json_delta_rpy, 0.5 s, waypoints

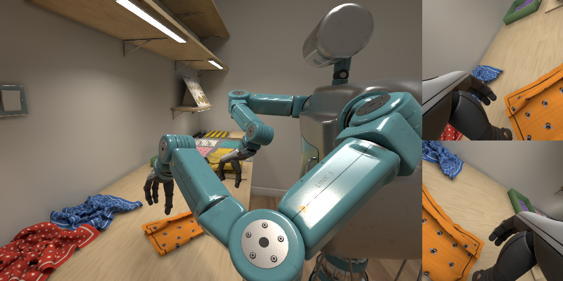R 385 -70 903, 2 -1 -100, 81 -59 2, 59, tips 15 10 125, 21 84 125, 4 85 125. L 559 146 903, 2 -1 -100, -83 56 -3, 56, tips 16 -13 124, 21 -83 125, 4 -85 125. Base. Camera 308 655 1220, 20 -96 -22, -98 -20 1

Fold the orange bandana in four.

{"right": {"position": {"x": 2.4, "y": -0.7, "z": 1.0}, "rotation": {"roll": 0.0, "pitch": 0.1, "yaw": 1.8}, "grip": 0.55, "thumb": {"thumb_x": -0.1, "thumb_y": 3.5, "thumb_z": 0.0}, "index": {"index_x": 0.1, "index_y": -3.3, "index_z": 0.0}, "middle": {"middle_x": 0.0, "middle_y": -4.2, "middle_z": 0.0}}, "left": {"position": {"x": 1.8, "y": -1.8, "z": 0.9}, "rotation": {"roll": 0.0, "pitch": 0.1, "yaw": 1.5}, "grip": 0.55, "thumb": {"thumb_x": -0.6, "thumb_y": -0.6, "thumb_z": 0.0}, "index": {"index_x": 0.1, "index_y": 3.0, "index_z": 0.0}, "middle": {"middle_x": 0.0, "middle_y": 4.5, "middle_z": 0.0}}, "base": {"forward": 0.2, "left": -0.3, "turn_left": 0.0}}
